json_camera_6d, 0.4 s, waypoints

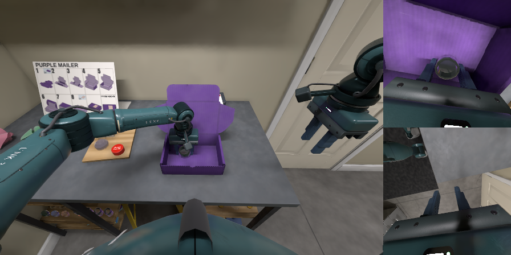R 318 40 380, 1 73 68, 2 -68 73, 36. L -30 106 627, 0 74 67, -100 -1 1, 51. Base. Head 1 43. Camera 520, 0 -73 -68
{"right": {"position": [0.318, 0.040, 0.380], "rotation": [-1.000, -0.004, 0.017, 0.016, -0.680, 0.733], "gripper": 0.036}, "left": {"position": [-0.030, 0.106, 0.627], "rotation": [-0.011, 0.670, -0.742, -1.000, -0.010, 0.006], "gripper": 0.051}, "base": [0.000, 0.000, 0.000], "head": [0.017, 0.750]}

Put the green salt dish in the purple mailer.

{"right": {"position": [0.318, 0.040, 0.380], "rotation": [-1.000, -0.004, 0.017, 0.016, -0.680, 0.733], "gripper": 0.036}, "left": {"position": [-0.030, 0.106, 0.627], "rotation": [-0.010, 0.670, -0.742, -1.000, -0.009, 0.005], "gripper": 0.066}, "base": [0.000, 0.000, 0.000], "head": [0.015, 0.747]}
